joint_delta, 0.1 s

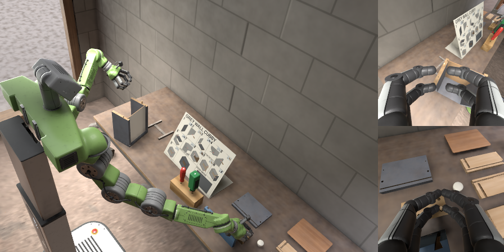R joints 52 28 34 27 47 -64 61, 583 -681 881, 66 -19 -73, -28 -96 0, 0, tips 18 -5 146, 18 7 146, -18 10 147, -18 -10 147. L joints 37 14 80 24 102 -134 73, 598 345 1138, 49 -59 -64, -77 -64 0, 17, tips 18 17 131, 18 -16 131, -18 -16 131, -18 17 131. Torso joints 719. Base. Camera -285 -1060 2340, 53 52 -67, 75 -65 8

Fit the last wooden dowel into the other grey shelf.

R492451577527514432535500t500503499i500496498m500493498r500507498 L500500500500500500500499t500500499i500500500m500500500r500500500 B500500500
